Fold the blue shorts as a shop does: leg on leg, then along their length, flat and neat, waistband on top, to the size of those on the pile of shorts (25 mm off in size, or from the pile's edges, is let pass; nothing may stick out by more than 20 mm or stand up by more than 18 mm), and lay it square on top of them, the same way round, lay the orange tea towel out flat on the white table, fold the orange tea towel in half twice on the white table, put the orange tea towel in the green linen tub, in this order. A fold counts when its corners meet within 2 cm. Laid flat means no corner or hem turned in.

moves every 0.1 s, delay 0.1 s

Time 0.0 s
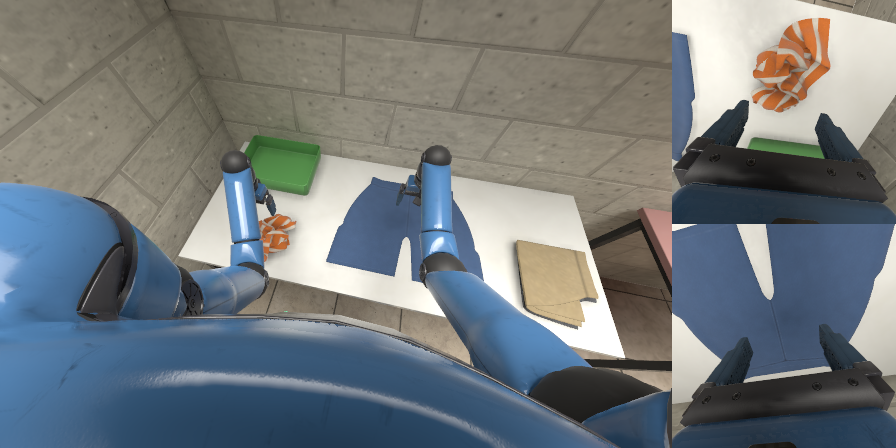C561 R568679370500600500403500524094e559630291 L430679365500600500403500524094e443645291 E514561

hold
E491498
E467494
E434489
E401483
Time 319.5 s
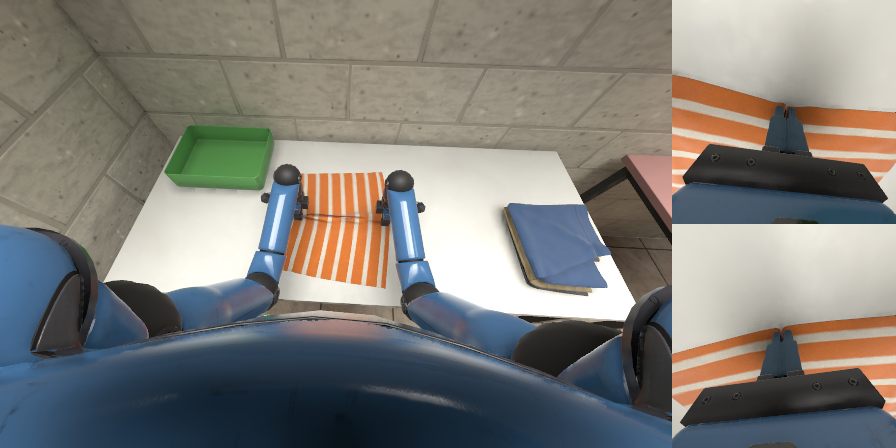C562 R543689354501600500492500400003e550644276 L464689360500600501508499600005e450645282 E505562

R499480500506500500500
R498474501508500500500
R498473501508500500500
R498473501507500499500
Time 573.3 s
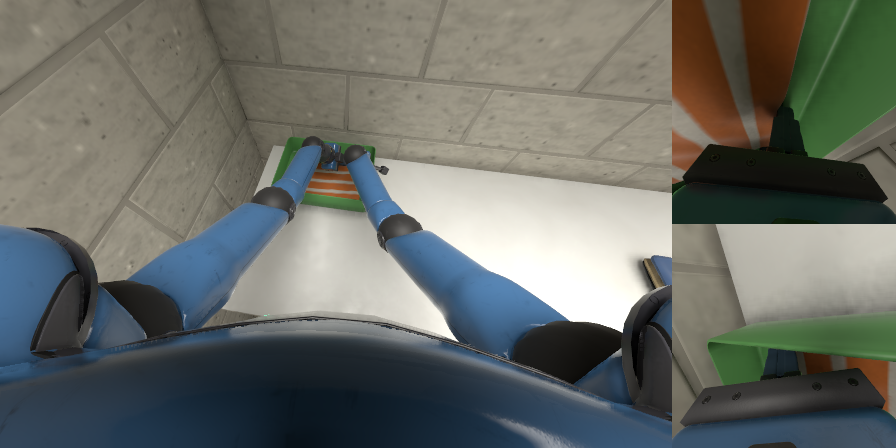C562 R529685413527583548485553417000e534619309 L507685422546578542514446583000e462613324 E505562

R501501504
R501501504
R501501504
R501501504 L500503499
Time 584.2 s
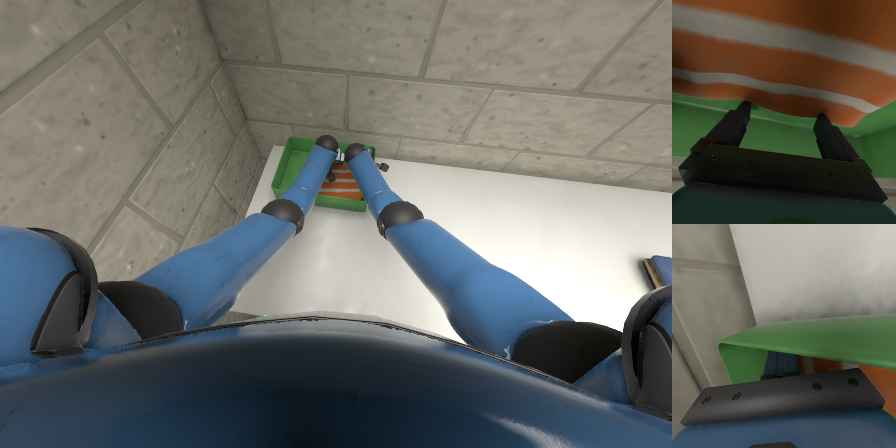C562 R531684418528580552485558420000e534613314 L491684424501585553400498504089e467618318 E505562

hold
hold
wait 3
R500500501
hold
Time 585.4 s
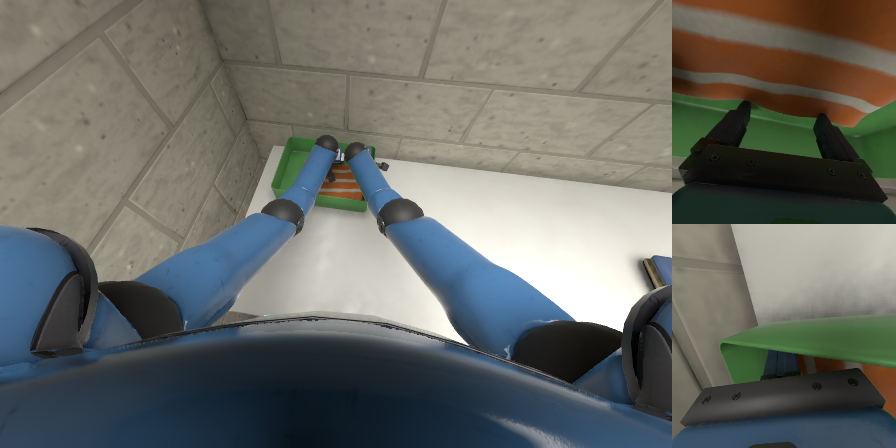C562 R531684419528580552485558420000e534612314 L491684424501585553400498504089e467618318 E505562

R500497498499499500500
R499499495
R499500493500500500500
R499500493
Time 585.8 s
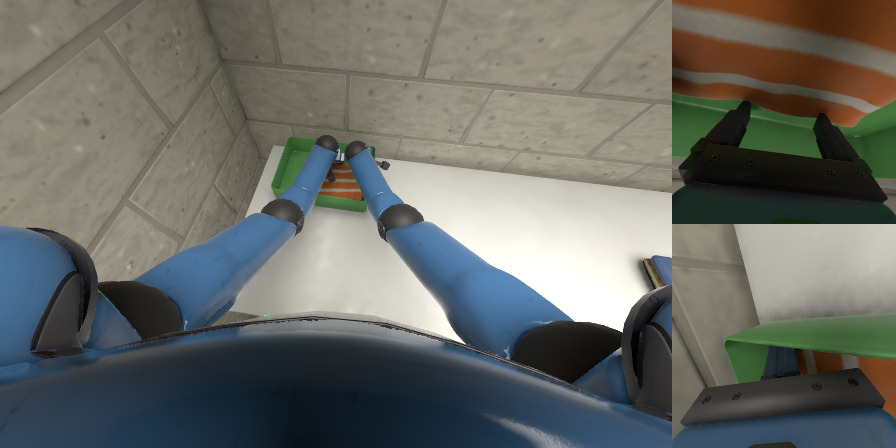C562 R531683417527581552486557419000e534616312 L491684424501585553400498504089e467618318 E505562

R499500495
R499502498
R499505500
R500505500
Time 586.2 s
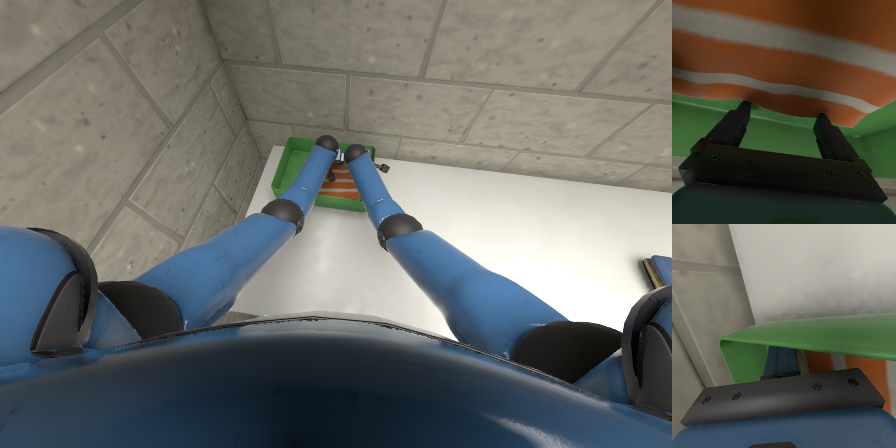C562 R530683415527581552486557419000e534619309 L491684424501585553400498504089e467618319 E505562

R500504500
R500503500 L500504499
L500503499
hold
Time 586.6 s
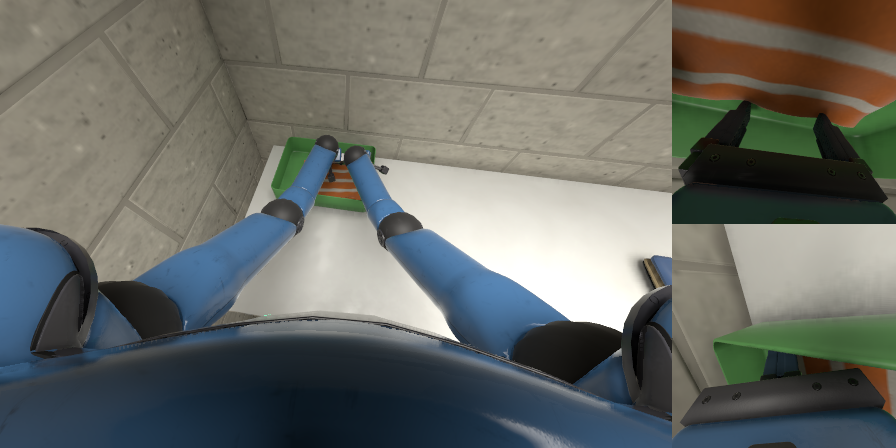C562 R530685415527581552486557419000e534618310 L491684424501584554400498504089e467618319 E505562

L499503500
L499504500
R500501501
R500501503
R501501504
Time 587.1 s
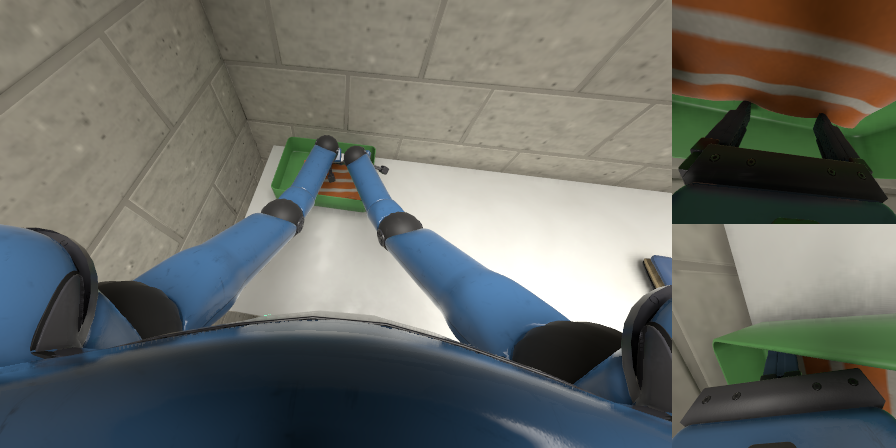C562 R530685415527581552486557419000e534618310 L491684424501584554400498504089e467618319 E505562

R501501504
R501501505
R501501505
R500501504
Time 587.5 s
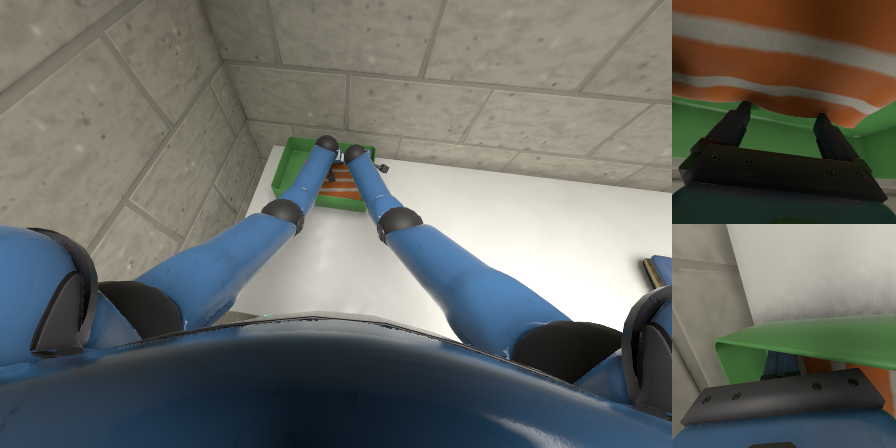C562 R530685417527581552486557419000e534616312 L491684424501584554400498504089e467618319 E505562

R500501504
R500501503
R501501503
L500505500
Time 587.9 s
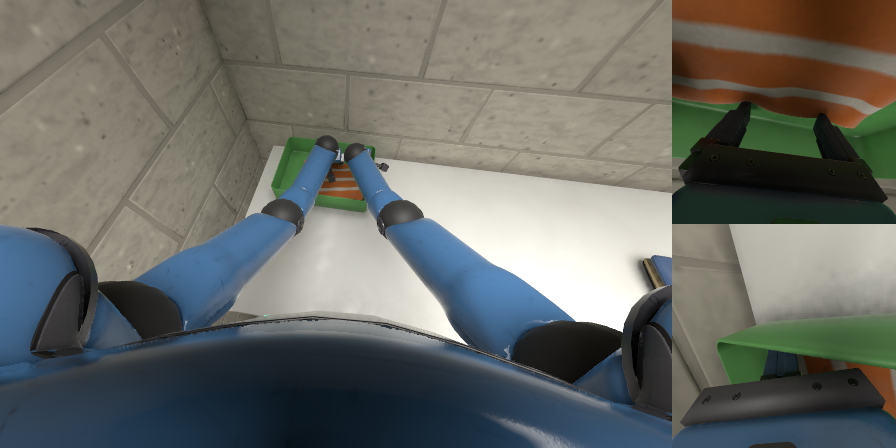C562 R530685418527581552486557419000e534613314 L491684424501584554400498504089e467618319 E505562

hold
L499504499
hold
hold
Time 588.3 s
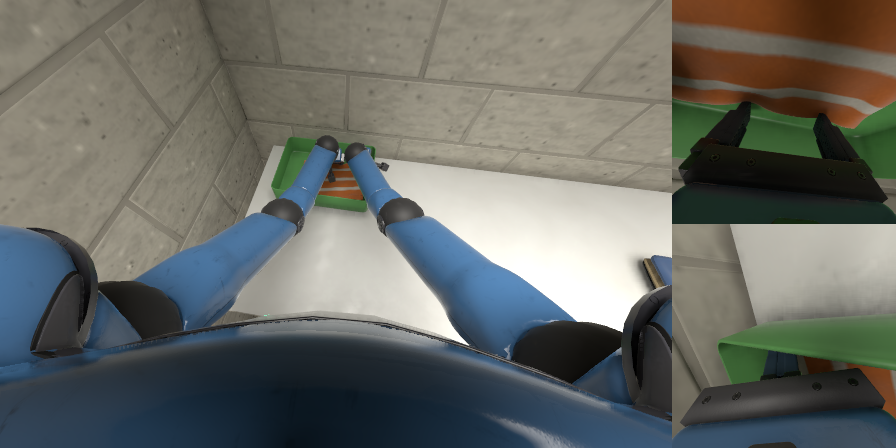C562 R530685419527581552486557419000e534612315 L491684424500584554400498504089e467618319 E505562

R500499500 L500505500
R500495500
R500492501
R500489501 L499502500
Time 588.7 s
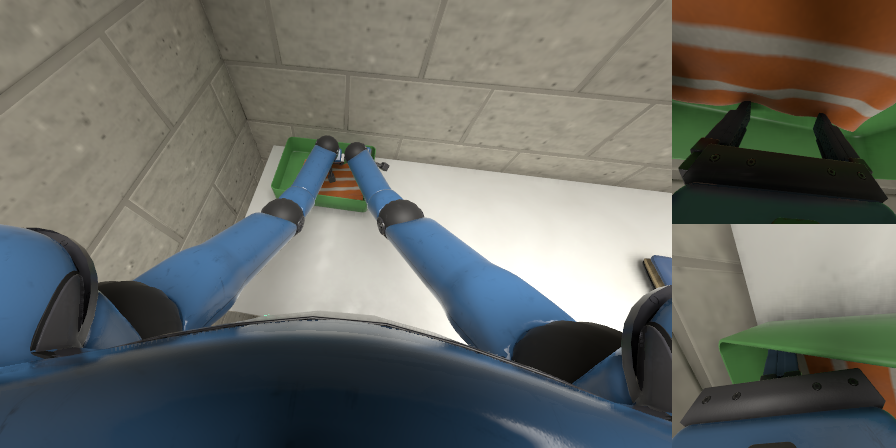C562 R531684418527581552486557419000e534613314 L492684424500584553400498504089e467618319 E505562

R499486501 L499497499
R500485500 L499490499
R500482500 L499483500
R500478500 L500478500
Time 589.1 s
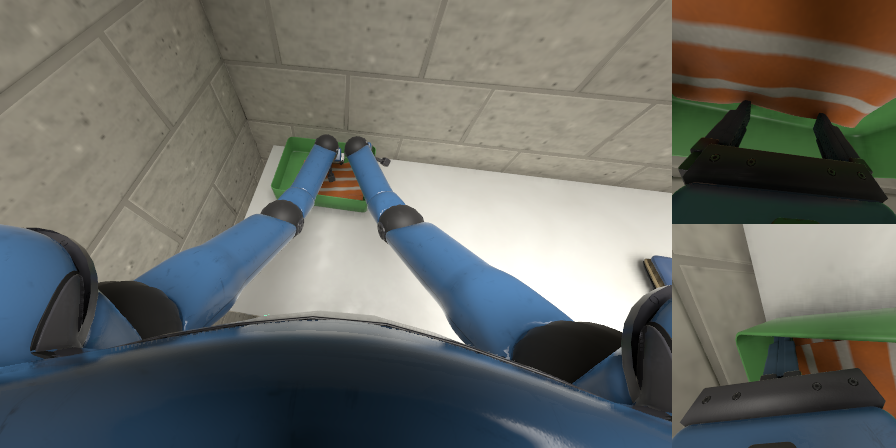C562 R530678418527581552486557419000e534616312 L491683424501585553400499504089e466619318 E505562

R500476499 L500475500
R500476499 L500474500
R500478500 L500473500
R500481500 L500474500
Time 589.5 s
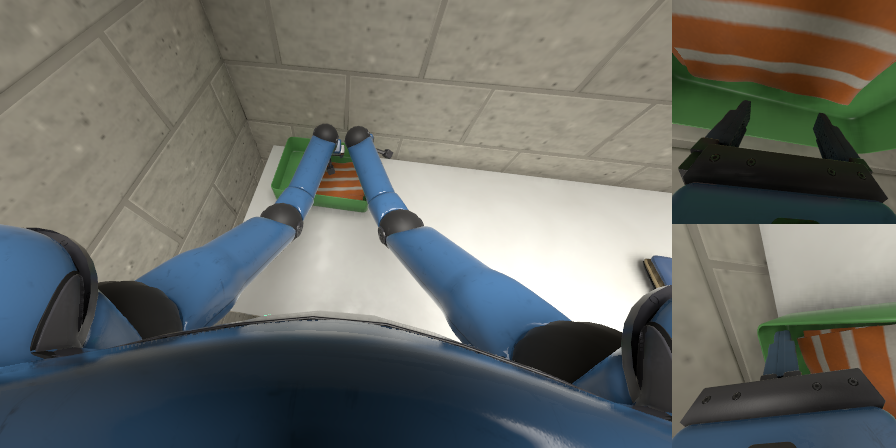C562 R530668418527581552486557419000e535617310 L491672424501585553400499504089e466620317 E505562

R500487500 L500479500
R500491500 L500485500
R500495500 L500492500
hold
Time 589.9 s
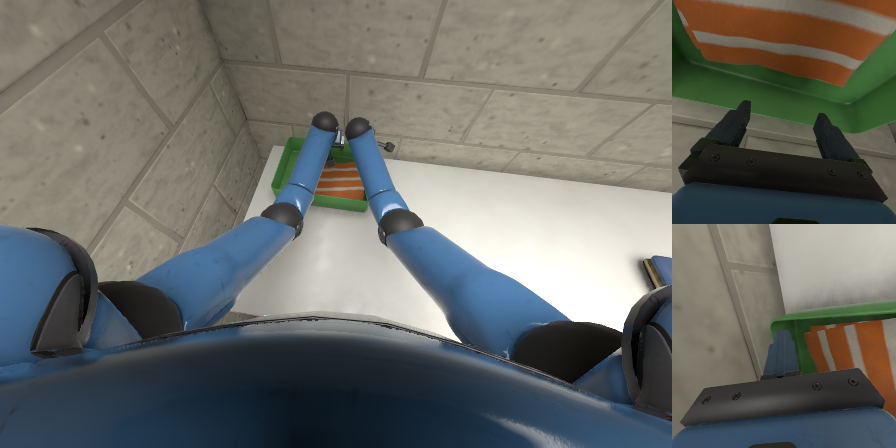C562 R530662418527581552486557419000e535617310 L491663424501585553400499504089e466620317 E505562

hold
R499499497500500501510 L496498498499504502500
R498498493499499502521 L491497496499509505500
R497498489498498503500 L487496493499512506500
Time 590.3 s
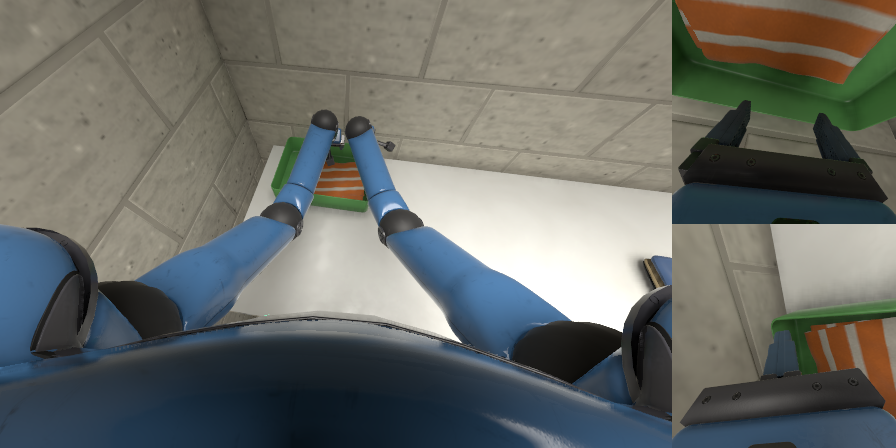C562 R530661418527581552485557419000e535618310 L491662423501585552400498506089e466620317 E505562

R497497488497497503535 L485496492499515507500
R496497488497497503500 L484496492499516508500
R496498488498497503521 L486497492498515508500
R496499489498497503500 L489498493498515508500
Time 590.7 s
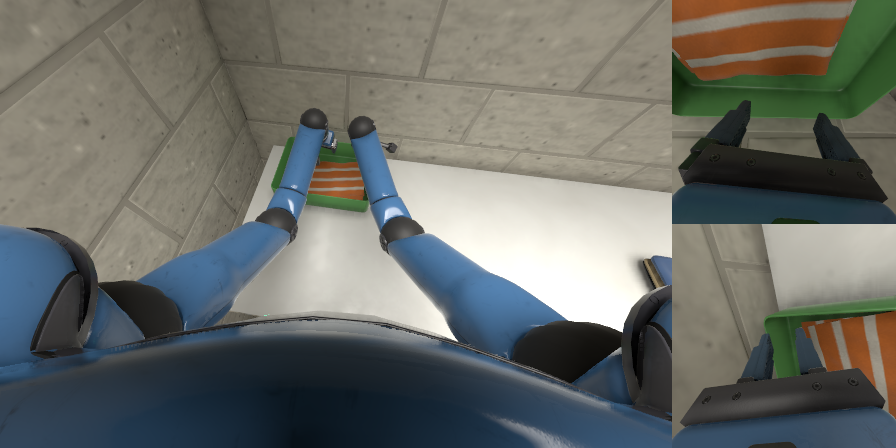C562 R529660413521584550486553417035e536621307 L484660420503586551405487528089e462623315 E505562

R497499491497497503505 L491498493499516508500
R497499492498498503500 L493499492499516508500
R497499492499499502505 L495499493499515508500
R497500492499498501500 L496499493500515508500
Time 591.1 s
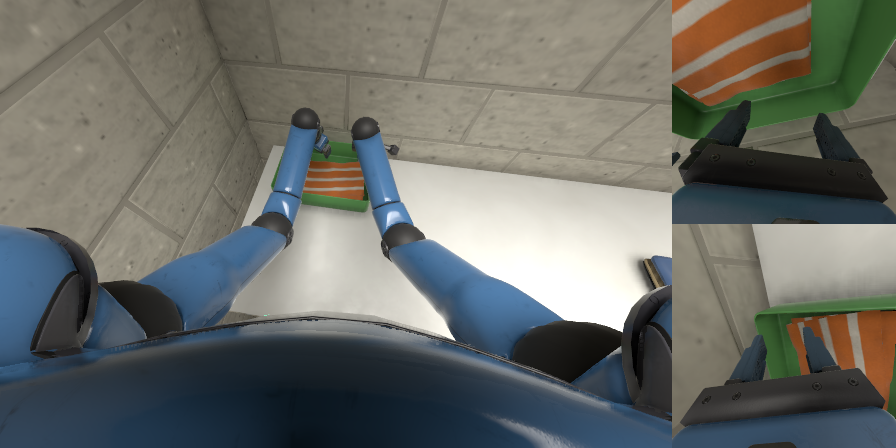C562 R527660409515586548487550414052e537624304 L480660417505588548417477550089e459625313 E505562

R497500492498498501506 L496500493500515508500
R497500492498499501500 L495501493499515508500
R497499493499499502505 L496500494499516508500
R497500493499499502500 L496499494500516508500
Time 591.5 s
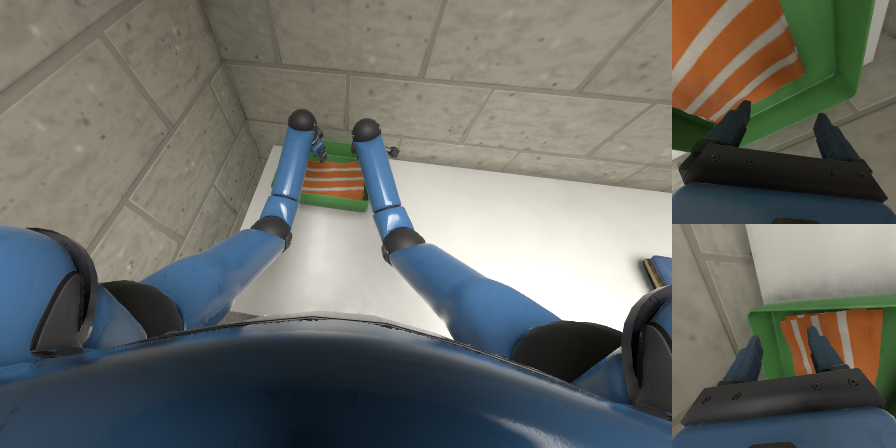C562 R526660405513588547488548413063e537626302 L478660414505588546434468568089e458627311 E505562

R497500493499499501505 L496499494500515508500
R496500493499498501500 L497500494500515508500
R497500494498498501505 L498500494500515508500
R497499495498499501500 L498500494500515508500
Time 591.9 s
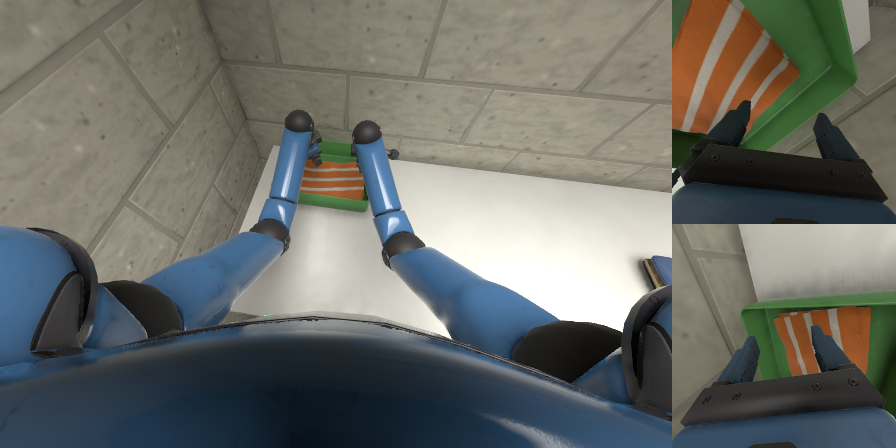C562 R524660402510588546489546412073e538628301 L477660412505589545457461581089e457629310 E505562

R497499496499499502505 L497500494499516508500
R497500495499498502500 L497500495499516508500
R497500496499498501504 L498499496500515508500
R497500497499499501500 L499499496500514508500
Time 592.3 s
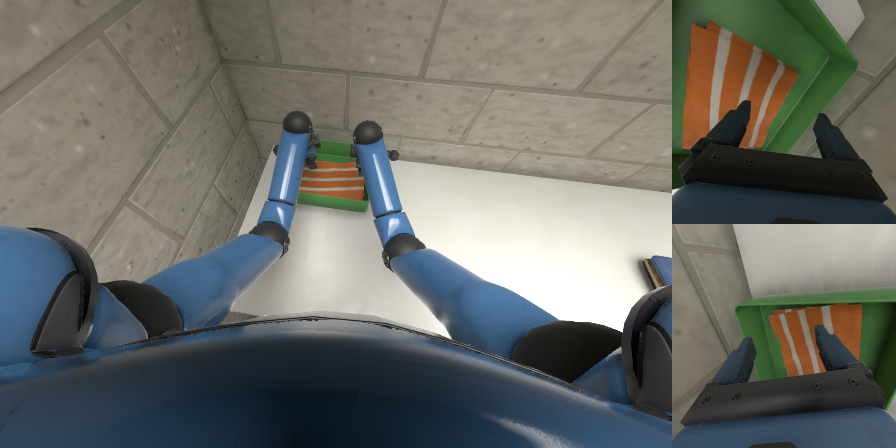C562 R523660400506590544490544411083e538628300 L475660409505590543483458589089e457629309 E505562

R497500497499499501503 L499500496500512507500
R498500498499499501500 L500500497500510505500
L500500498500508503500
R500500499 L500500499500504502500
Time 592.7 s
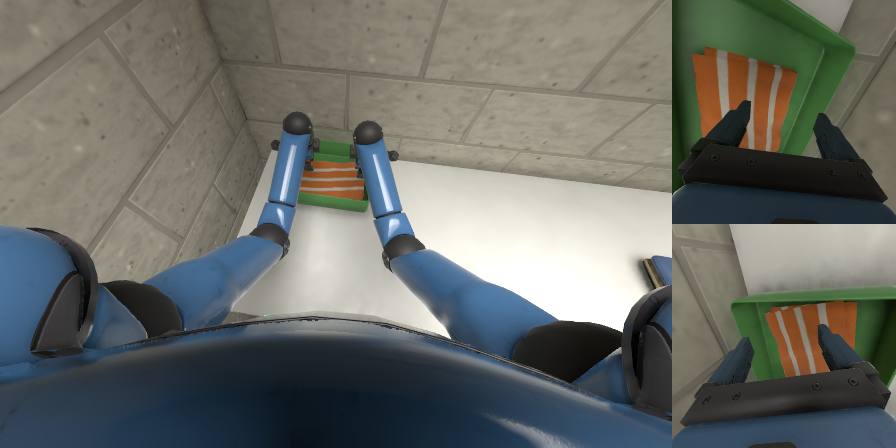C562 R522660399504590543491543410090e538629300 L475660408504590543505457590089e457630308 E505562

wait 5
R500499500
hold
hold
hold
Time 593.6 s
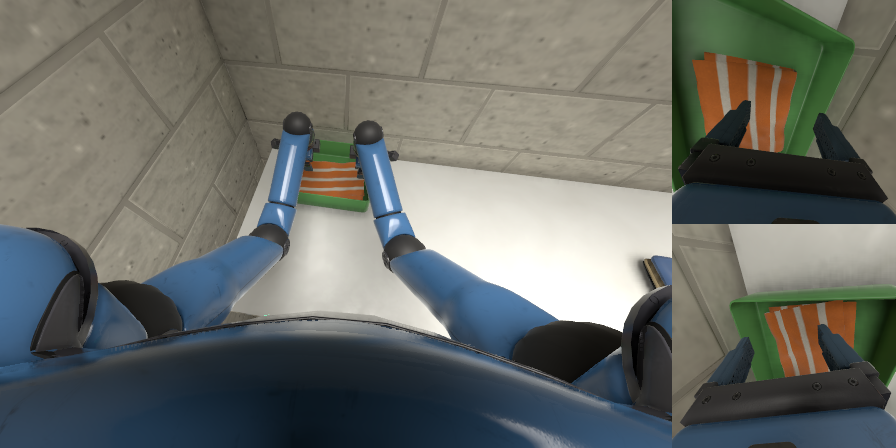C562 R522660399504590542491543410090e538629300 L475660407504591542509457590089e457630308 E505562

R500493488502500500500 L507500502500497496496
R499486475504499500500 L515501505500494492487
R498481465505499500500 L522502508500491489500
R499478461506499500500 L526502509500489487479
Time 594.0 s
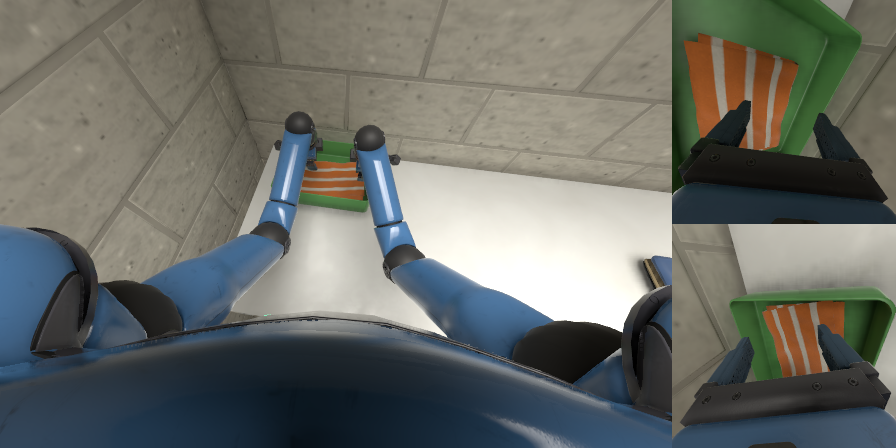C562 R521656392504589546492546412090e539632295 L479660409508590542499457590089e458629308 E505562

R499478461507499499500 L529502509500489486500
R498479463507499499500 L530503509499489486484
R498481466506499500500 L531503509498489486500
R498482469506499500500 L531503508497490486492
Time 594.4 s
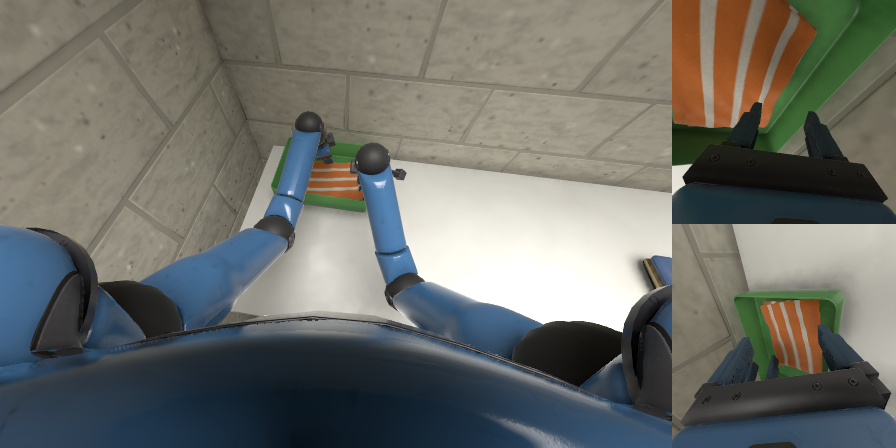C562 R521646375504583555494555417090e540641281 L492662413519588544475461589061e460626312 E505562

R498483471505500499500 L532503508495491486500
R497483472504500499500 L534503507493491486492
R497484474504499500500 L535503506492491486500
R498485477504499500500 L535503505492491486494
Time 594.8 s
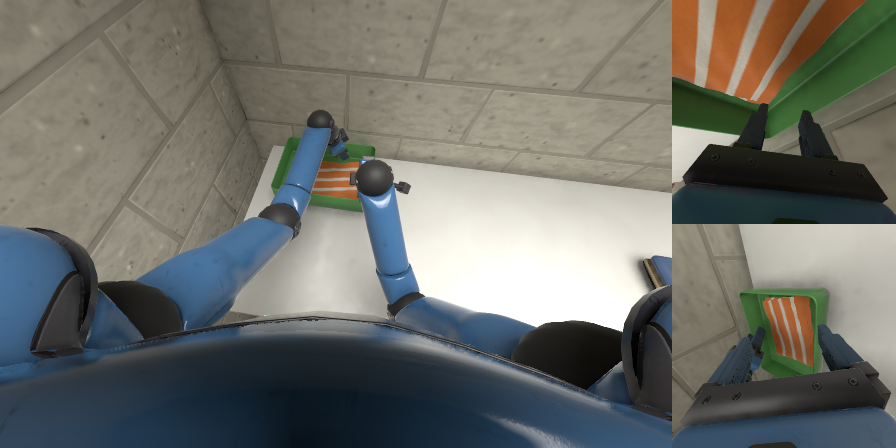C562 R519638362504579562495562422090e541644272 L507663417532586539455477586045e465621317 E505562

R498487480503500500500 L533502505493492487500
R498489483503500500500 L530502504494493489497
R498492488 L524501503496495491500
R499494492502500499500 L518501502497496493500
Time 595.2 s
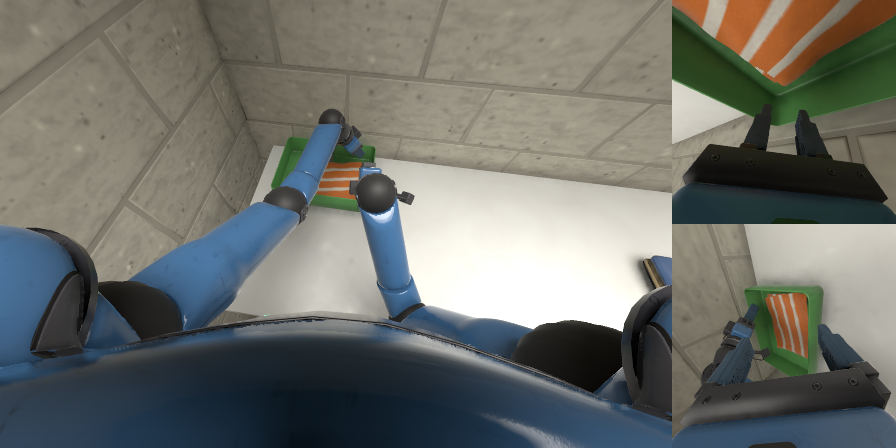C562 R519633354503575566495566425090e541646266 L521665419543583535442495582036e469612322 E505562

R499497496 L510500501498498496500
hold
hold
L499500500
hold
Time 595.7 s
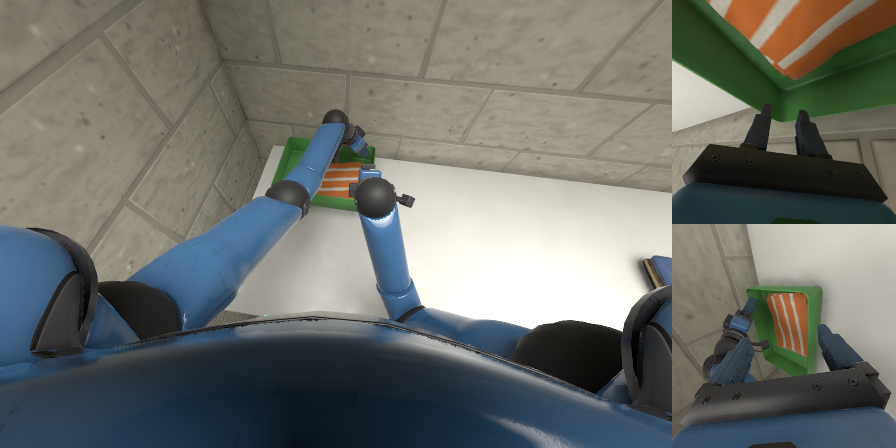C562 R518632352504574567496567426090e541647265 L525665419546582534440500580036e471609324 E505562

R500504500e500505500 L500505500e500506500
R500513500e500514500 L500513500e500514500
R500520500e501520499 L500520500e500520500
R500523500e501521498 L500523500e500520500
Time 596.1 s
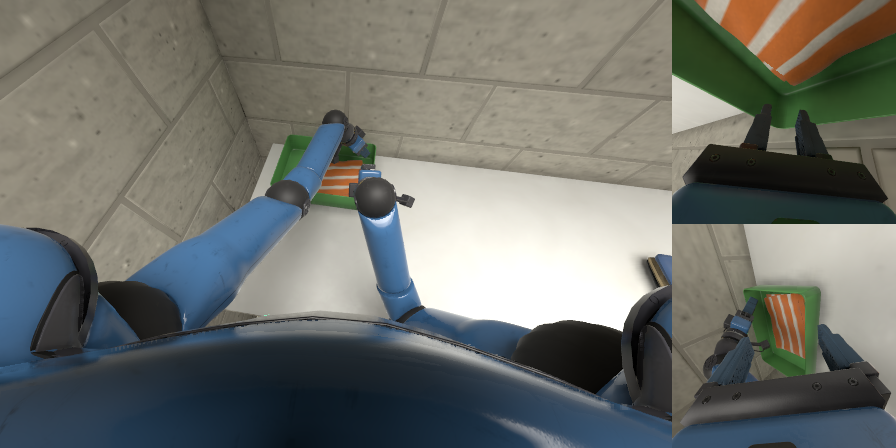C562 R518632353504574567496567426090e541645265 L525665419546582534440500580036e471607324 E505562

R500523500e502521498 L500523500e500519500
R500519500e500520500 L500518500e500520500
R500511499e498516504 L500510500e500518499
hold
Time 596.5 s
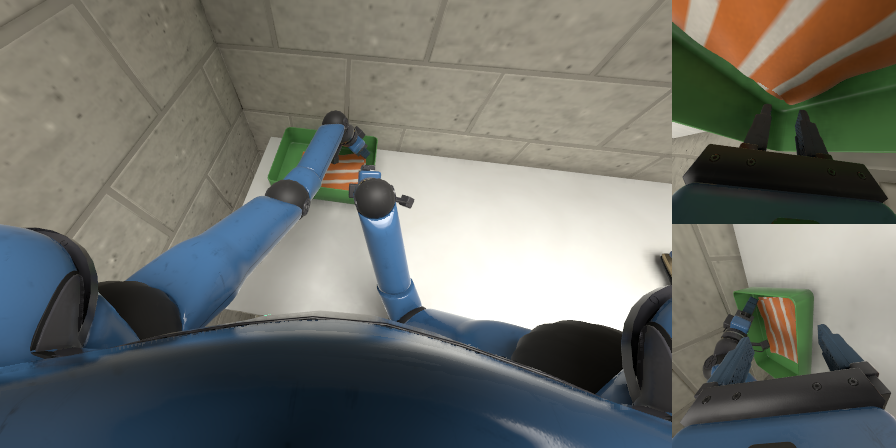C562 R518633352504574567496567426090e542646264 L525666419546582534440500580036e471607324 E505562

hold
hold
hold
hold
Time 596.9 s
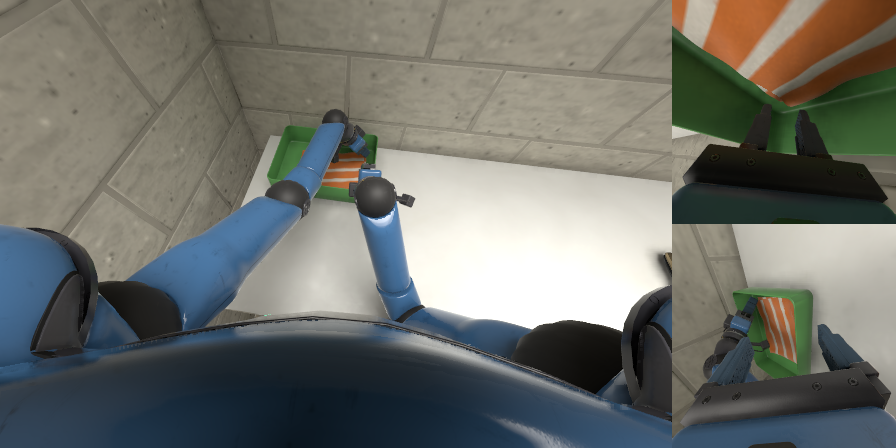C562 R518632352504574567496567426090e541647265 L525665419546582534440500580036e471609324 E505562

L500501501
L501501502
L502501503
L502502503
L502503503
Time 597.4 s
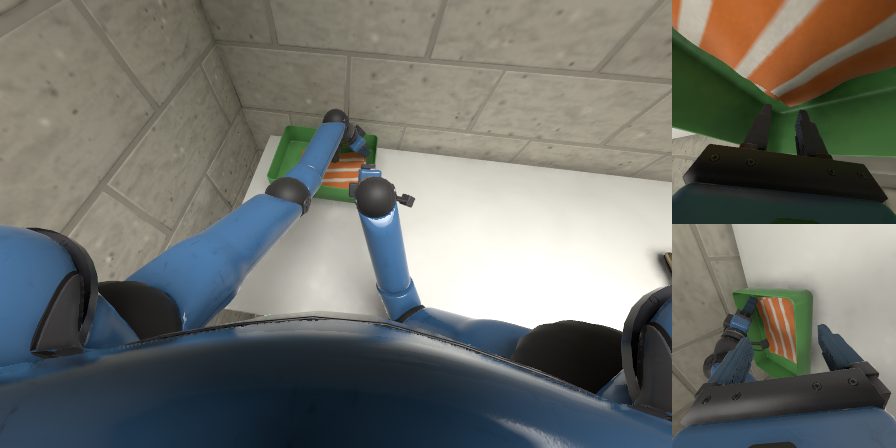C562 R518632352504574567496567426090e541647265 L525665420546582534440500580036e471607325 E505562

L502503503
L501503502
L500504500
L500504500
